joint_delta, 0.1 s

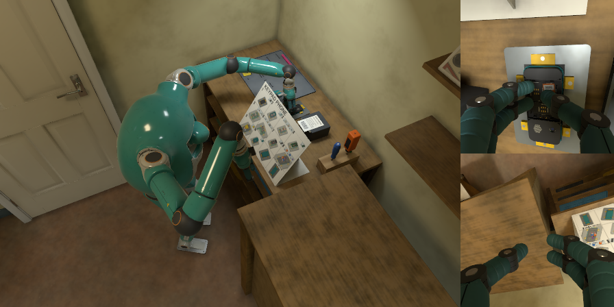R joints 102 79 -41 111 109 -113 -42, 391 -256 1236, 26 2 -97, -23 97 -4, 22, tips 0 -20 145, 12 19 146, -12 19 147. L joints 58 61 -39 65 -97 82 127, 561 402 859, 11 -20 -97, -45 86 -23, 7, tips 0 13 145, 12 -12 146, -12 -12 146. Torso joints 475. Base. Camera 421 -908 2275, -9 57 -82, 99 11 -3

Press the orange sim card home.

R500501500500500500500501t500500500i500499500m500500500 L521498489491490519505502t500502501i500500500m500500500
